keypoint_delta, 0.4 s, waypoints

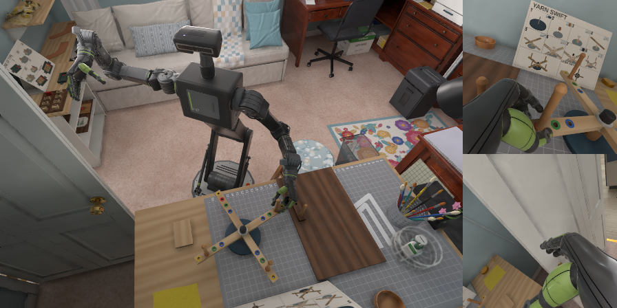R -573 584 771, 55 49 -68, -81 13 -57, 96, tips 15 -12 123, 21 106 124, 4 106 125, -13 107 122, -28 104 102. L 172 996 453, -66 56 -50, -57 6 82, 16, tips 15 -25 124, 15 -69 126, 6 -44 71, -10 -41 64, -22 -40 57. Base. Camera 1970, -2 80 60, 100 3 0

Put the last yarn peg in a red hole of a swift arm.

R501500500 L536485528497501504503500496t500501500i500501500m500500502r500501502l500500501 B501500500
